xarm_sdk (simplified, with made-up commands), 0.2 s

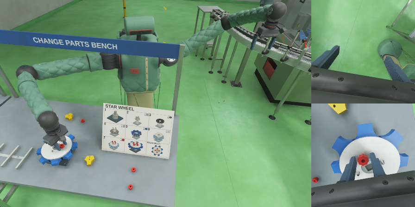R 724 -488 113, 0 0 -100, 84 -54 0, 33. L 418 738 514, 0 0 -100, 0 -100 0, 110. Base. Camera 1390 -73 970, -74 12 -66, 14 99 3
right.set_servo_cartesian([723.7, -487.8, 113.4, 179.8, 0.1, 57.4])
right.set_gripper_position(258)
left.set_servo_cartesian([418.4, 738.2, 514.2, 179.9, 0.1, 0.0])
left.set_gripper_position(850)
base.move(0.0, 0.0, 0.0)

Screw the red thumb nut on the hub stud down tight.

right.set_servo_cartesian([723.8, -487.4, 113.2, 179.8, 0.1, 83.9])
left.set_servo_cartesian([418.3, 738.0, 514.3, 179.9, 0.0, 0.0])
